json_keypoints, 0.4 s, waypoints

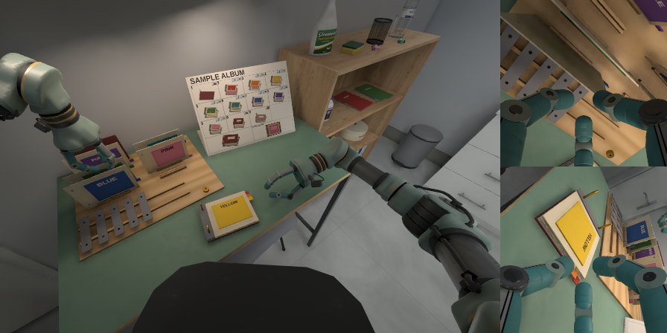R 480 -37 66, -38 86 -33, 69 50 52, 22, tips 0 -19 147, 16 9 147, -16 9 147. L 465 438 165, 6 2 -100, 93 35 7, 22, tips 0 19 147, 17 -10 147, -16 -9 147. Base. Camera 106 6 560, 68 4 -73, 5 -100 0
{"right": {"points": [525.8, -140.9, 106.0, 465.9, -47.8, 55.3, 494.7, -26.8, 76.9], "thumb": [0.0, -19.1, 146.8], "index": [16.1, 9.4, 147.1], "middle": [-16.2, 9.4, 147.0]}, "left": {"points": [457.4, 435.0, 284.7, 484.5, 445.2, 166.3, 445.4, 430.5, 163.5], "thumb": [0.0, 18.9, 146.5], "index": [16.8, -9.5, 146.7], "middle": [-16.2, -9.1, 147.0]}, "base": [0.0, 0.0, 0.000]}

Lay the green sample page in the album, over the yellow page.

{"right": {"points": [525.9, -140.9, 105.8, 466.0, -47.7, 55.2, 494.9, -26.8, 76.9], "index": [16.2, 9.3, 147.0], "middle": [-16.3, 9.5, 146.9]}, "left": {"points": [471.9, 487.9, 285.7, 496.1, 506.2, 167.7, 463.1, 481.0, 164.4], "thumb": [0.0, 19.1, 146.6], "index": [16.6, -9.5, 146.7], "middle": [-16.1, -9.1, 147.0]}, "base": [-0.1, 0.0, 0.000]}
